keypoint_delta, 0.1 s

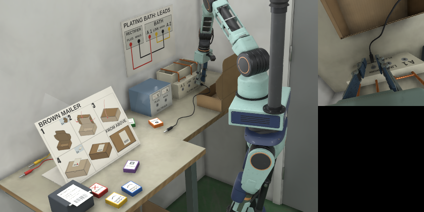R 171 919 2223, -11 99 10, -66 0 -75, 36. Base. Camera 993, -3 43 90, 100 8 0

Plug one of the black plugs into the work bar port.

R500500500 B500500500
